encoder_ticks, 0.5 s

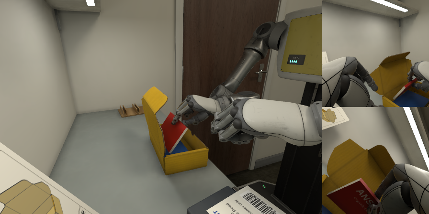R joints 38 8 -59 85 -48 -89 69, 686 -18 115, 64 -41 -65, 71 -4 71, 0, tips 17 40 134, 18 58 135, 7 49 67, -11 47 60. L joints 34 61 -35 111 86 -29 17, 662 189 172, 6 -66 -75, -83 38 -40, 18, tips 15 -27 134, 16 -75 135, 7 -47 80, -11 -44 71. Torso joints 764. Base. Camera 892 441 343, -30 -90 -32, -95 32 -2
2477,2138,1380,3018,1498,1037,2836,0,17,40,134,18,58,135,7,49,67,-11,47,60,2432,2740,1645,3309,3025,1719,2237,18,15,-27,134,16,-75,135,7,-47,80,-11,-44,71,764,0,0,2048

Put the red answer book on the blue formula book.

2471,2140,1362,2958,1469,1071,2908,0,17,56,128,21,42,128,7,49,67,-11,47,60,2432,2740,1645,3308,3027,1720,2235,18,15,-26,134,16,-75,135,7,-47,80,-11,-44,71,765,0,0,2048
